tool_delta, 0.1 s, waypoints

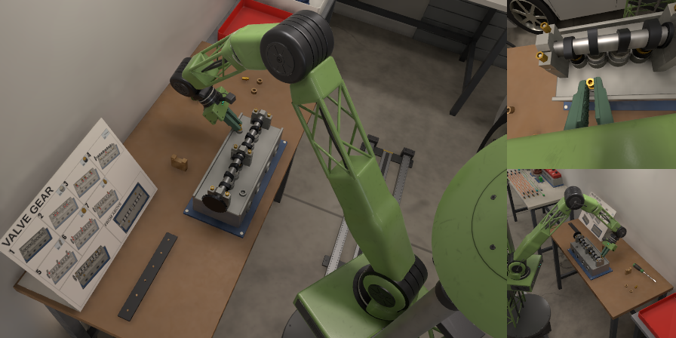R 73 1102 956, 69 70 -15, -21 -1 -98, 11. Base. Camera 1205, 9 81 58, 99 -11 0

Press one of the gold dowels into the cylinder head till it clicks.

R496500506500499500489 B500500500
